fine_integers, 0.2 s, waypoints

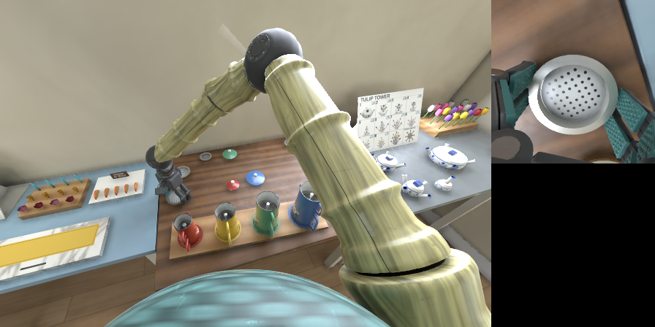R 609 282 817, 0 0 -100, 49 87 0, 91. Base. Camera 131 -3 1489, 70 -2 -71, -3 -100 0
60929,28215,81717,7984,30345,-31,9086,0,0,0

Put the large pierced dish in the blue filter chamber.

60844,28118,82095,7984,30334,-19,8104,-2,0,-3
